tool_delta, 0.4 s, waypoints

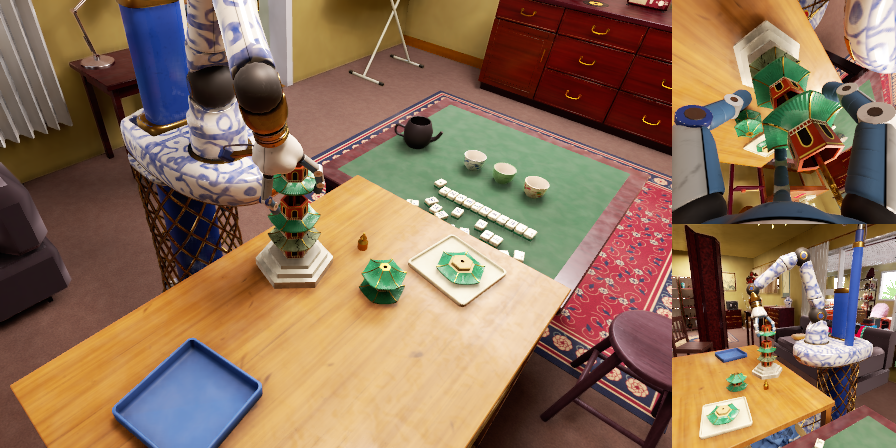R -67 527 724, 14 95 28, 41 -32 85, 94, tips 0 -49 147, 52 24 147, -53 24 147. Base. Camera 757, 3 64 76, 100 -5 0

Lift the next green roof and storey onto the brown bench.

R500514462531501500485t500501500i484497500m516497500 B500500500
